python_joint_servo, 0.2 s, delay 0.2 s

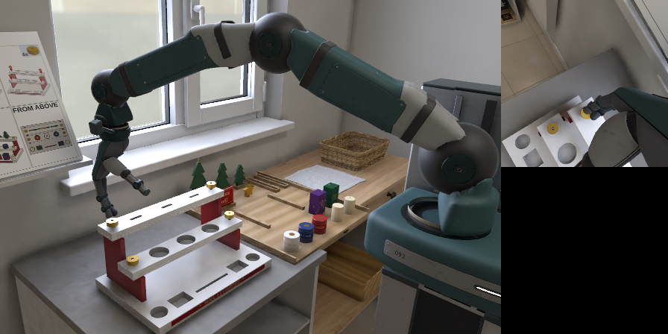R joints 67 56 57 66 4, 311 -559 1038, -19 57 -80, 26 -76 -60, 96, tips 15 -12 123, 24 105 124, 7 107 125. Torso joints 740. Base. Camera 763 197 1439, -70 -63 -35, -68 73 3
arm.servo_j([1.177, 0.983, 0.999, 1.153, 0.069])
arm.gripper.move(0.096)
arm.move_thumb(0.015, -0.012, 0.123)
arm.move_index(0.024, 0.105, 0.124)
arm.move_middle(0.007, 0.107, 0.125)
torso.move(0.740)
base.move(0.000, 0.000, 0.000)

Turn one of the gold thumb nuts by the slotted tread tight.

arm.servo_j([1.182, 1.052, 0.874, 1.210, -0.834])
arm.move_thumb(0.015, -0.012, 0.124)
